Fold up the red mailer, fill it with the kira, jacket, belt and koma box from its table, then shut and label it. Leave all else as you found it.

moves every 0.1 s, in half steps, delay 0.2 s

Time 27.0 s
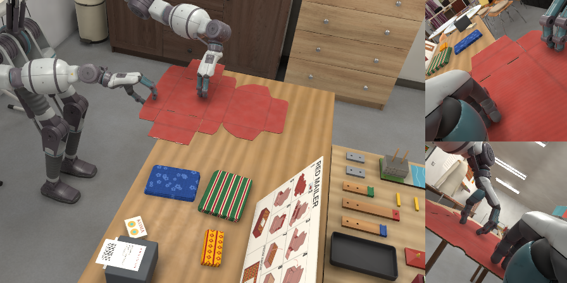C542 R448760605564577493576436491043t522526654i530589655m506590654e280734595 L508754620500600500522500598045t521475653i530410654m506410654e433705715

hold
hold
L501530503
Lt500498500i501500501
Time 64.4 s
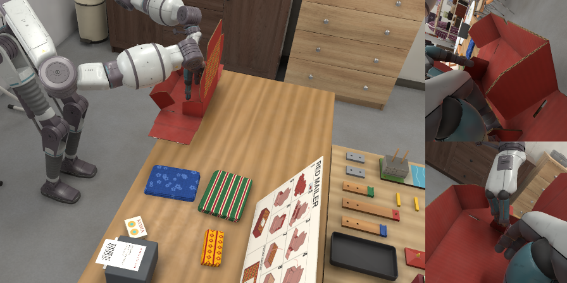C542 R495737599501600500537500593095t521500654i530617655m506616655e387692532 L505747642553583486525500597000t516454652i526437654m507437652e409713753

R453466477502552501500 L501536498
R452486474502556501500
R452498474501558503500
R455498474502560501500 L504536498
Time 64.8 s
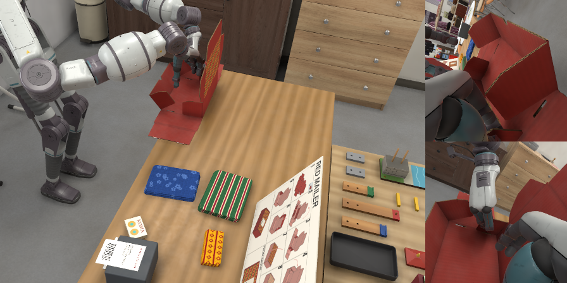C542 R487725596501600500563499578102t521497653i530619655m506619654e378688521 L505747642554583486525501597000t515454652i526438654m507437652e409713753

R454496476502560501500
R452498474502558501500 L503538499
R455498474502558501500
R456504475504558501500 L503536499
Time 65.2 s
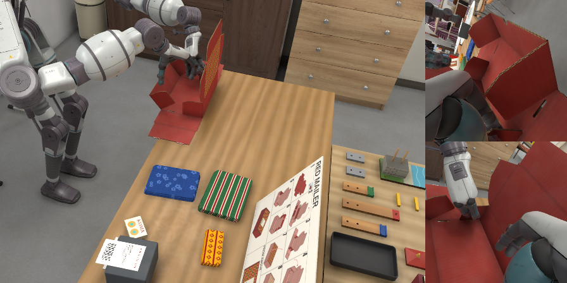C542 R476723591501600501589499545102t521497653i530619655m506619654e364691515 L505747642554583486525501597000t515454652i526438654m507437652e409713753

R456508475511556498500
R456514475517554497500
R459522475522552496500
R462528474526550494500
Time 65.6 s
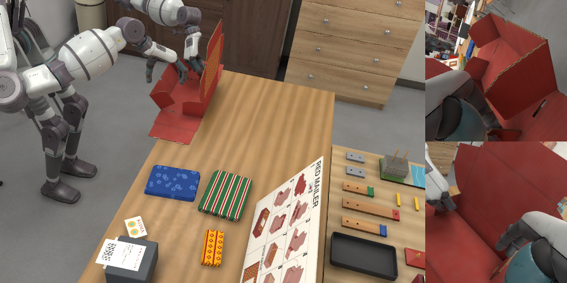C542 R467722586503600506600497507102t521497653i530619655m506619654e351695514 L505748642554583486525501597000t515454652i526438654m507437652e409713753

R465536476530548489500
R467538477532546488500e401532517
R466540479533546487500e399532523
R468540480533544487500e399536535
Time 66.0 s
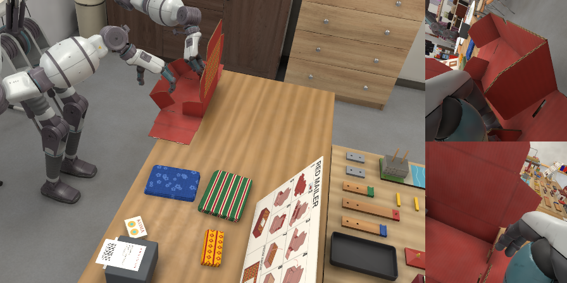C542 R459727582514596523595493471102t521497653i530619655m506619654e334702515 L505748642554583486525501597000t515454652i526438654m507437652e409713753

R466544482533544487500e397544551
R469540481535544485500e398548564
R466540482535546485500e400550575
R465542483533546487500e403552589
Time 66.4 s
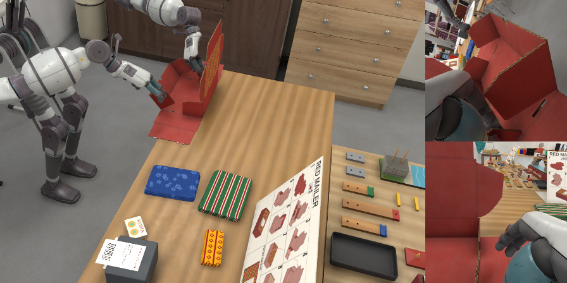C542 R452733578533587538581495441102t521497653i530619655m506619654e314709522 L505748642554583486525501597000t515454652i526438654m507437652e409713753

R467542485533546487500
R470544484535544485500
R475556487536542483500
R481568492536540479500
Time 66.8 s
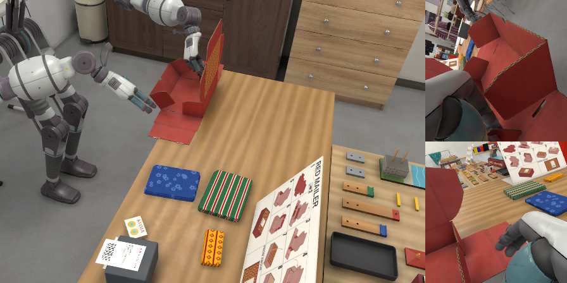C542 R446740575554572544558506419102t521497653i530619655m506619654e294719538 L505748642554583486525501597000t515454652i526437654m507437652e409713753

R496586499534534475500e443542657
R507596505529528472500e464536652
R512586508521520476500e485528628
R510568510517512482500
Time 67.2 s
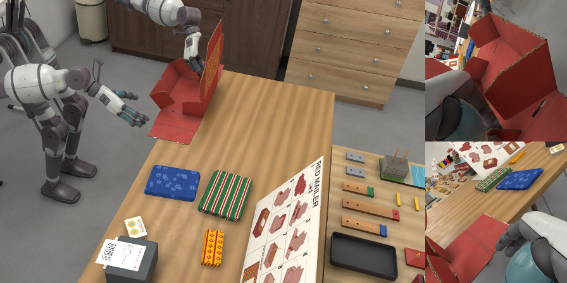C542 R443752573575551543539520410102t521497653i530619655m506619654e279727565 L505748642554583486525501597000t515454652i526437654m507437652e409713753

R511536505510508490500
R506518502
hold
hold
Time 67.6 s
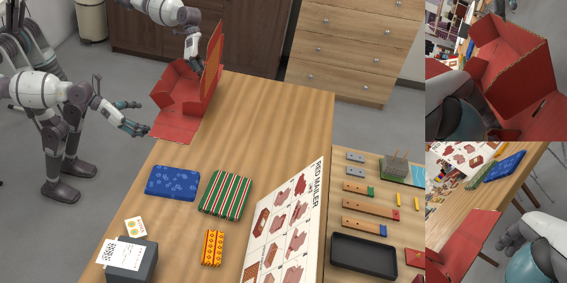C542 R445762574583537541534525409102t521497653i530619655m506619654e277731584 L505748642554583486525501597000t515454652i526437654m507437652e409713753

hold
hold
R503502499
R502500501
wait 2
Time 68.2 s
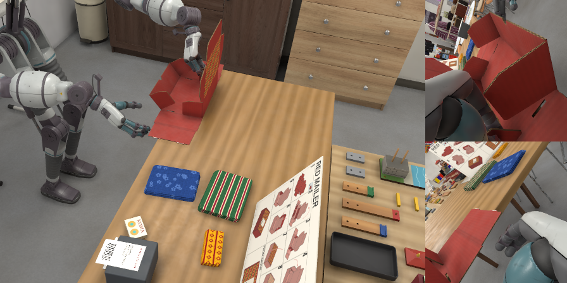C542 R445762574583537541534525409102t521497653i530619655m506619654e277731586 L505748642554583486525501597000t515454652i526437654m507437652e409713753

hold
R518506495
R537508492
R554508488500500500500
R554506488498500499500
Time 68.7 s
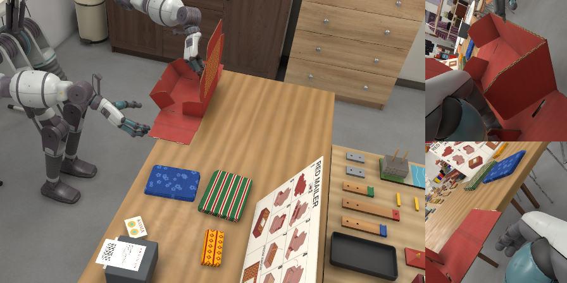C542 R445762574583537541534525409102t521497653i530619655m506619654e278732586 L505748642554583486525501597000t515454652i526437654m507437652e409713753

R539488493486502500500e534514511
R518468498474504502500e516508519
R504452505466506503500e503504517
R499450509462506506500e500500507
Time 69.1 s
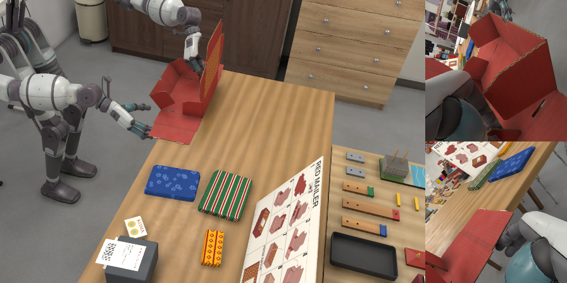C542 R455762572584538539534521408102t521497653i530619655m506619654e286735585 L505748642554583486525501597000t515454652i526438654m507437652e409713753

R499456516462506510500e504502498
R505458521465504512500i501500500e514504500
R514460522467498516500e527506489
R525460520469492517500e537506482
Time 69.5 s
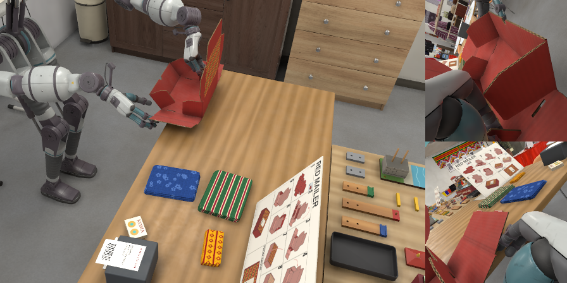C542 R454753574583550525529499404102t521497653i529619654m506619654e287735587 L505748642554583486525501597000t515454652i526437654m507437652e409713753

R536462515473482518500e548504448
R543466512476476517500e555496416
R542468509476472517500
R541472511474472516500t501500500
